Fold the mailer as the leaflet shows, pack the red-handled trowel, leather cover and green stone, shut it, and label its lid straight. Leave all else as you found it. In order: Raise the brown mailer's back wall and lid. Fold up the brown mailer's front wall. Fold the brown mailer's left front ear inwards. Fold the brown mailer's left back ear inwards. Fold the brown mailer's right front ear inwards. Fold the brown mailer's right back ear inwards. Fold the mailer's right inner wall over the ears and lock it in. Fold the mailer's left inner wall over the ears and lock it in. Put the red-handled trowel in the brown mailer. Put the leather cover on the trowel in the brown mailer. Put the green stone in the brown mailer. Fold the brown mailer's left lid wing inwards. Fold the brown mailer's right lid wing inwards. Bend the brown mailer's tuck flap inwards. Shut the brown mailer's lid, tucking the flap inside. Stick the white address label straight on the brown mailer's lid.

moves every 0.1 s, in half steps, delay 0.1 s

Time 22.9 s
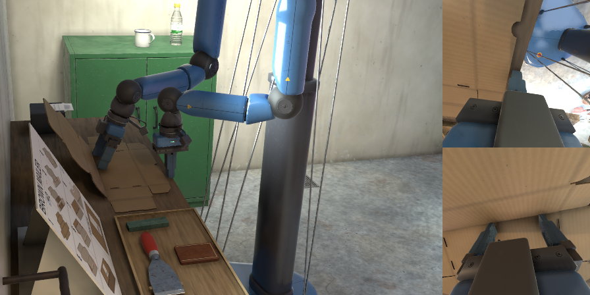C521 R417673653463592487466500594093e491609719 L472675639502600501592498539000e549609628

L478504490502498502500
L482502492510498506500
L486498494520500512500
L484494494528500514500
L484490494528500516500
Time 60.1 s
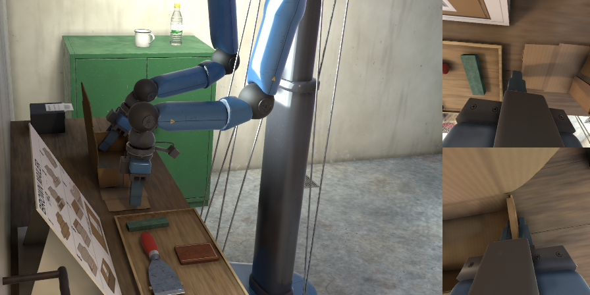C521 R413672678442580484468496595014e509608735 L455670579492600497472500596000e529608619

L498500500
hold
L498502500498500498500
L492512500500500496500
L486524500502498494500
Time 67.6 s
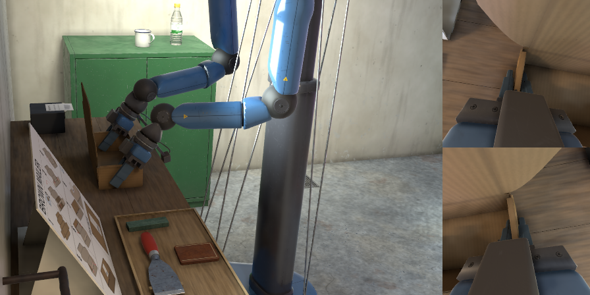C521 R413672678443580484468496595014e509608734 L435671612444579475467506594016e545610628

L504532490
L504524490
L504516490
L504514492
hold
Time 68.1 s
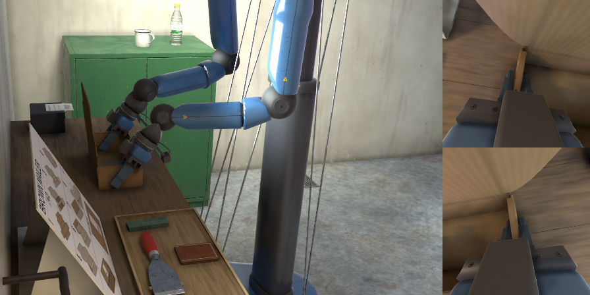C521 R413672678443580484468496595014e509608734 L435672612444579476467505594015e546610628

hold
R496506504506500508522 L502506492496496500521
R496500504 L502500492
R496498504
R502492506 L506494494
R526466512 L528466506
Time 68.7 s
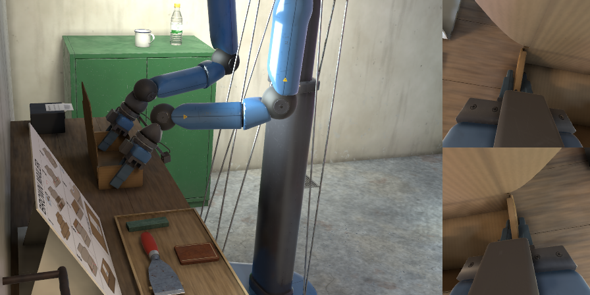C521 R413671678442580484468495595018e509608735 L435671612444579475466506594015e546610628

R548436514 L548438520
R560422514 L556422526
R558426514500496500524 L556426520498502500500
R532456508502476498500 L542450474494518492500
R504488502504456496500 L525476426490532486500
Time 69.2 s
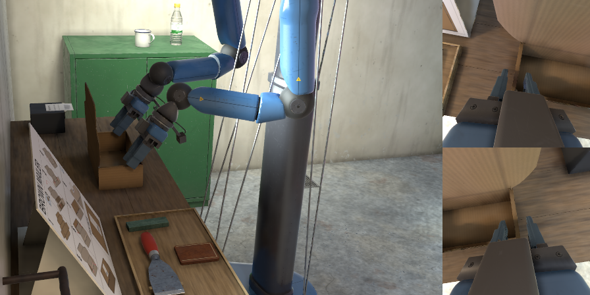C521 R425655682440579485467493594050e518604746 L447655616444578473466507594036e559609628

R492500502504448494500 L519488404488538484500
R490500500504446494500 L521492402486540482500
R492498500502444496500 L523492402484542484500
R494500502502442496500 L525494402484542484512
R494500504504442496500 L529498400484540482500
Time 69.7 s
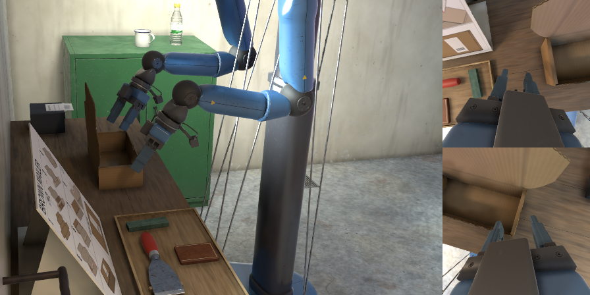C521 R425654682457582463427493568060e524604736 L454651592448584484503521598036e557609634

R494500502504442494500 L529500400484542482500
R492500502506442494500 L527502400484542482500
R492500502506442496500 L527502398484542482500
R494502502504442494500 L527500400484542482500
R494500502504442494500 L529500400484542482500
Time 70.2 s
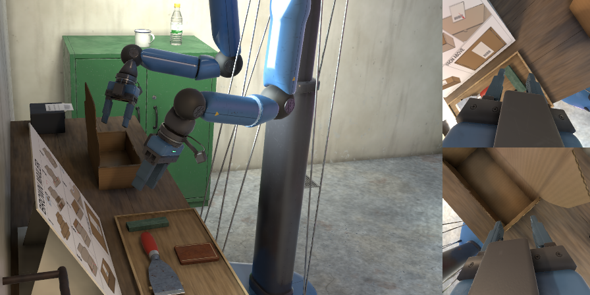C521 R423653683486585449402495518060e510608726 L462650564457590491545531584048e543610626

R494500504504442494500 L529500402484542482500
R494500504504444494500 L529500402484540482500
R496514500504464496500 L527506408486538482500
R500530496502486498500 L525512416486536484500
R504536494500498500500 L523518424488534486500
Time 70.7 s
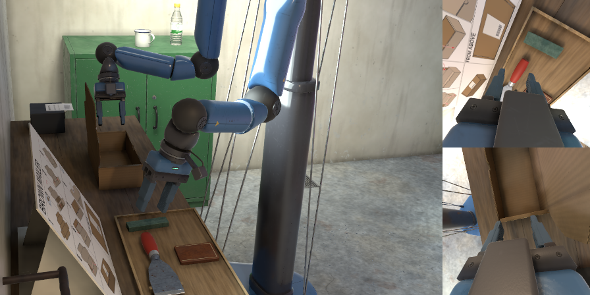C521 R421655684516587453405500469060e491610723 L470651537469595493578530554048e532606607

R504534494 L524522432488530486500
R504522496 L516516458492520492500
L504506486
L496500498498500498500
L496500500
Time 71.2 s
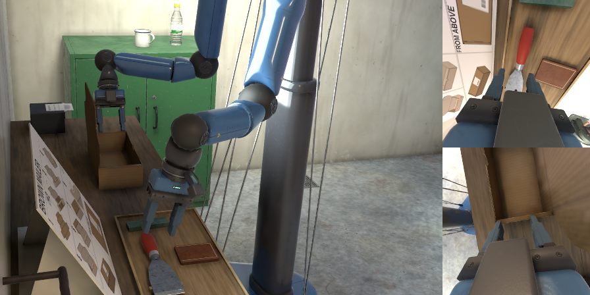C521 R422659682516586452405500468059e491609723 L475655522475597492591526533048e528602597

L498504500
L494528500502500494500
L490556500504502484500
L490558498504502486500
L494544498502502494460
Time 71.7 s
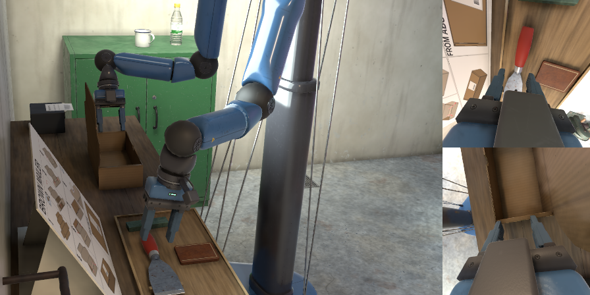C521 R422659682516586452405500468059e491610723 L474661522481598493592520533048e525601595

L498536500500500498460
L498532500500500500460
L498522500500500500460
L498508500500500500471
hold
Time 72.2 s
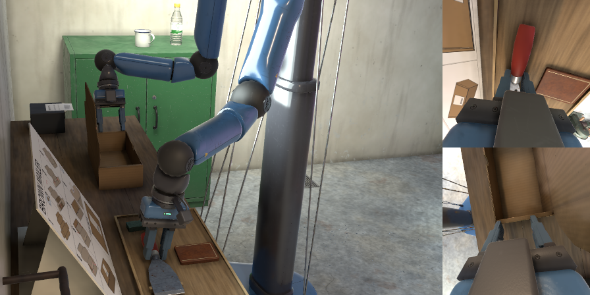C521 R422659682516586452405500468059e491610723 L474671522484598494593517532025e524599593

hold
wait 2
L498494500
L498478500
L498454498
L498438500
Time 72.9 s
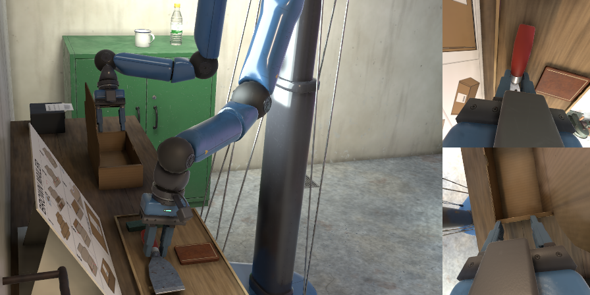C521 R422659682516586452405500468059e491610723 L474668522484599494593517532025e524600593

L498454500
hold
hold
hold
L498498500
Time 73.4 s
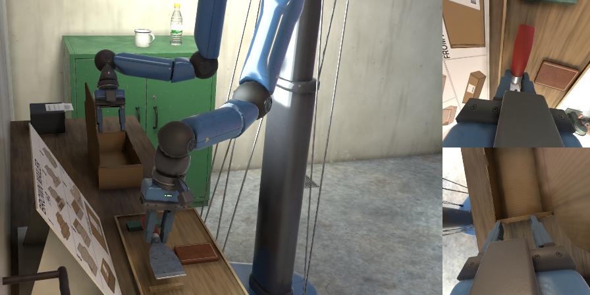C521 R422659682516586452405500468059e491610723 L474660522484599494593517532025e524600594

hold
L494486512498500502500
L486458538498500504500
L478444566498500506500
L475462586498500508500
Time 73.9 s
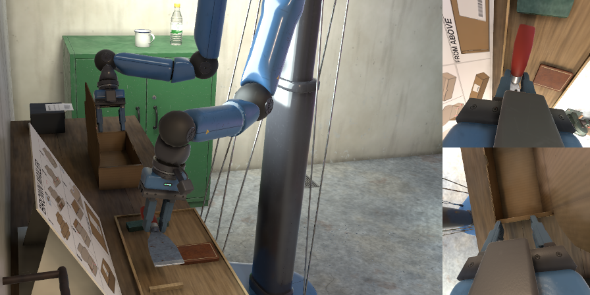C521 R422659682516586452405500468059e491610723 L472654528481598493593520532025e526602597

L471486598498500508500
L469496602498500508500
L469498604498502508500
L469498604498502508500
L469498604500500506500
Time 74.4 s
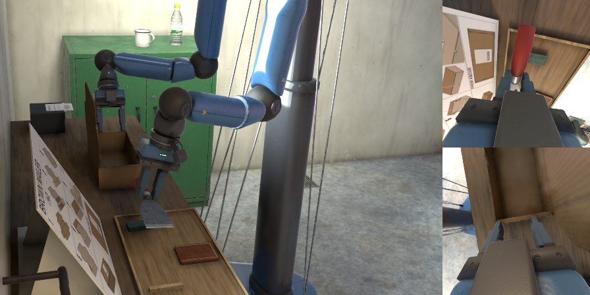C521 R422659682516586452405500468059e491610723 L464650556474596490591528531025e533608616

L467500602500500506500
L465502602
L461502602
L459502602
L459500600
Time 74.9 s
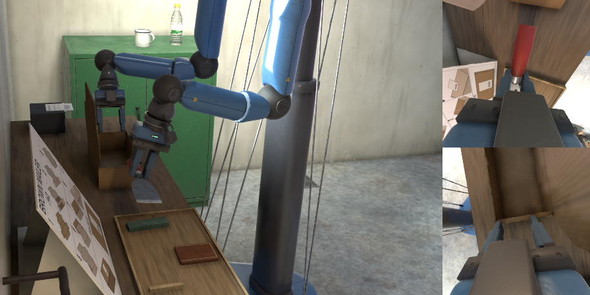C521 R422659682516586452405500468059e491610723 L455650584471595489590531531025e541610626

L459502600
L457502600
L457502600
L459502600
L459502602
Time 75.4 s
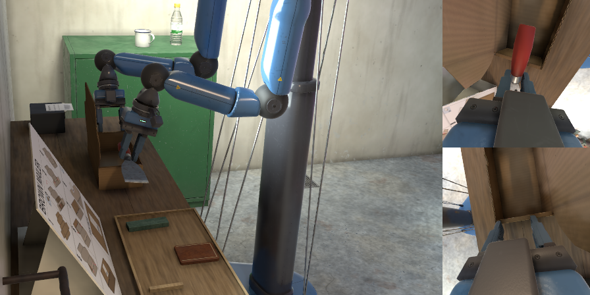C521 R422659682516586452405500468059e491610723 L444651612471595489590531531025e540609627

L459502602
L457500600
L457500600
L461506594
L467520578502500496500
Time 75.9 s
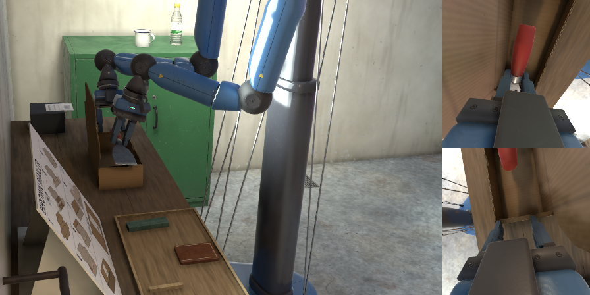C521 R422659682516586452405500468059e491610723 L433651641471595489590531531025e529608631

L474536554504500492500
L484556524506500488500
L490566506506500486500
L494562498506500486500
L496552498504500490500
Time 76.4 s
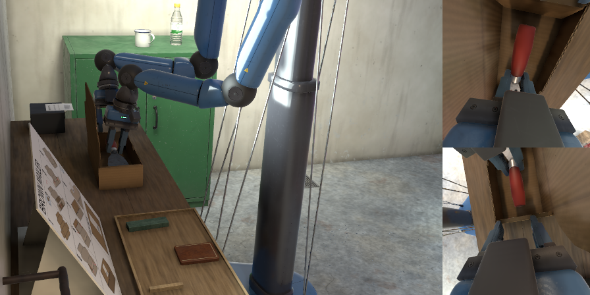C521 R422659682516586452405500468059e491610723 L428665651481598493592521532025e518605635

L498542498
L498528498500502500517
hold
L500508498500500500500
hold
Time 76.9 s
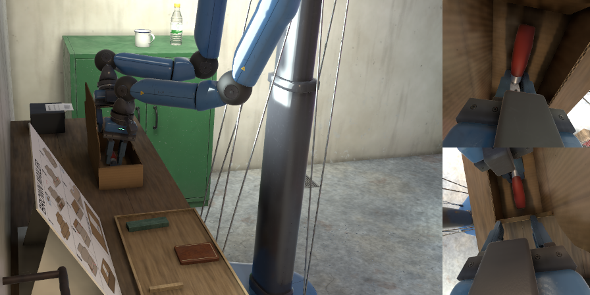C521 R422659682516586452405500468060e491609723 L428672650483598494593518532025e515604636

hold
hold
hold
hold
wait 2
L502456498498500508500
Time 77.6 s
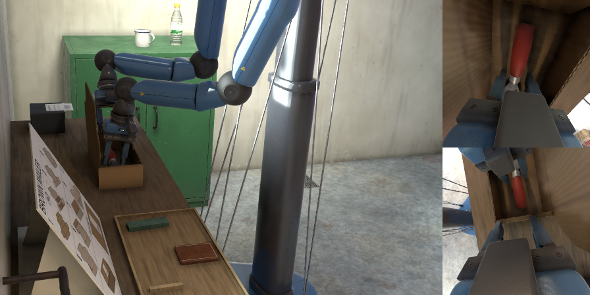C521 R422659682516586452405500468060e491610723 L428673650483598494593518532041e515604635

L508412496494500514500
L512404488494498516500
L514420474496494514500
L522450446500482508500
L529478420506470502500
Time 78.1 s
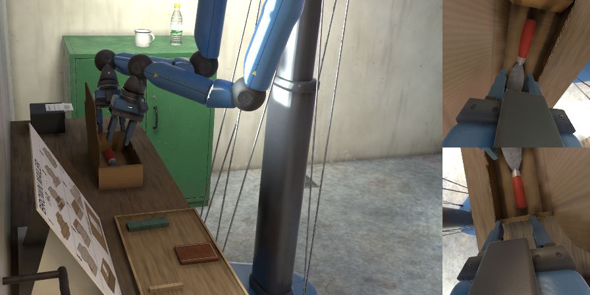C521 R422659682516586452405500468060e491610723 L432653646472595490589530534042e524607634

L535494406508466498500
L537498402508466498500
L537500402506466498500
L537500402506466498540
L537498402506466498540
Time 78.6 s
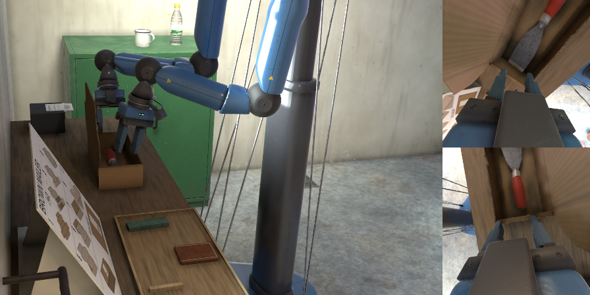C521 R422659682516586452405500468060e491610723 L443651620476596488573526563042e535609628

L537498400506466498540
L539500402508466498540
L543502404508468496540
L549502408506468496532
L555502412506466498500
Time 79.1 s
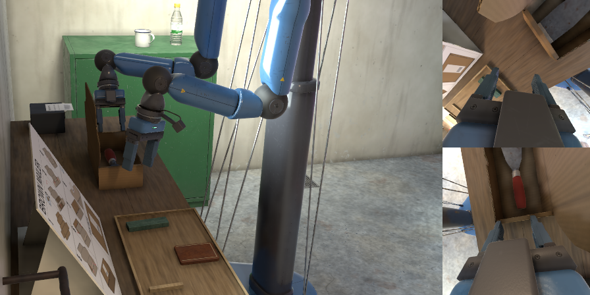C521 R422659682516586452405500468060e491610723 L455650593481598489550519585080e539609626

L559502414506466498500
L559502414506466498500
L561502414506466496500
L561502414506466496500
L559502414506466498500
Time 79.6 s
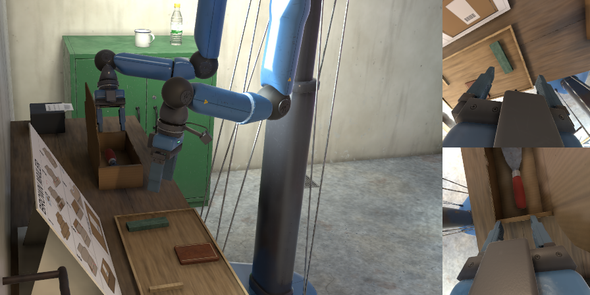C521 R422659682516586452405500468060e491610723 L473651569486599491520511597090e541609625

L561504414506466498500
L561504416508468496500
L559504416508468496500
L549508418506468496500
L539514422504470498500
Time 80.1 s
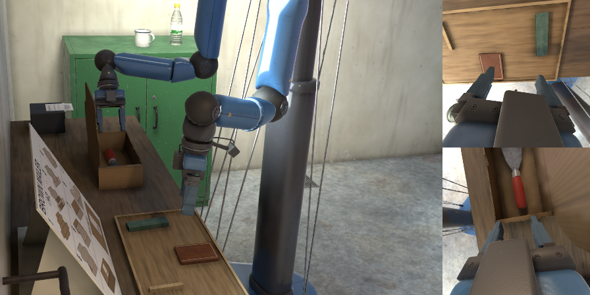C521 R422659682516586452405500468060e491610723 L490652546490599495489504599090e538609617

L531522426504474498500
L524524436504478498500
L510514462502486498500
L500504488
L498500498
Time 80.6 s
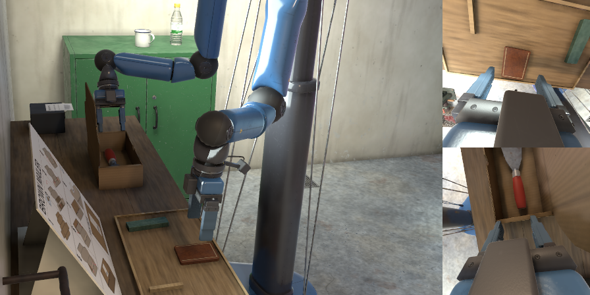C521 R422659682516586452405500468060e491610723 L497656531492600497470500595090e535606605

hold
hold
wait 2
L498498500
hold
hold
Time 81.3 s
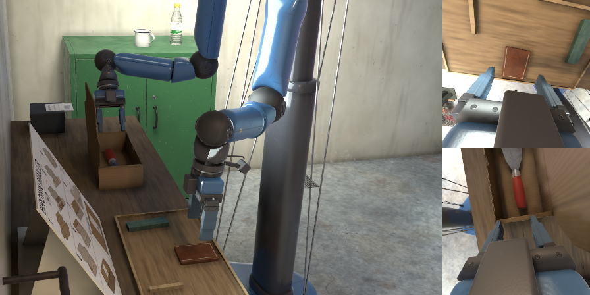C521 R422659682516586452405500468060e491610723 L497656531492600497470500595090e535606605

hold
L494534496504498490500
L490564494506498484500
L492560496504500488500
L496544498502500496460
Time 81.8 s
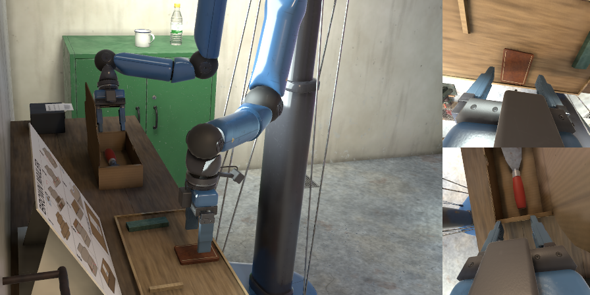C521 R422659682516586452405500468060e491610723 L496665530499600500469500595090e532605602

L498536498500500500460
L498530498500500500460
L498518500500500500460
L498506500500500500460
L498506500500500500490
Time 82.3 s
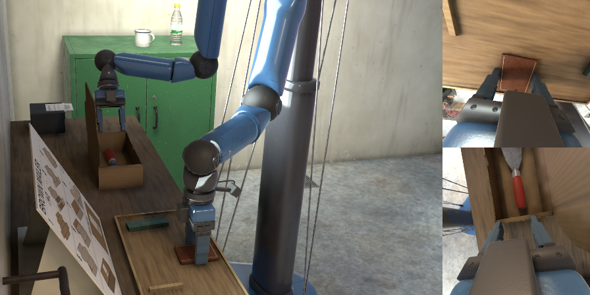C521 R422659682516586452405500468060e491609723 L496672530500600500469500595069e531604600

L498504500500500500490
L498492500500500500490
L498476500
L498452500
L498442500
L498462500
